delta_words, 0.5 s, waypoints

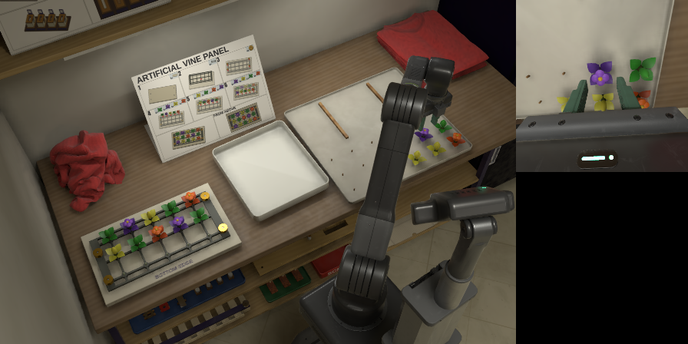R 472 1441 1291, 0 100 0, 89 0 45, 44. Base. Camera 1520, -4 79 61, 100 5 0

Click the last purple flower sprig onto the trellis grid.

R left 3 down 36 near 2 tipaway 0 B500500500
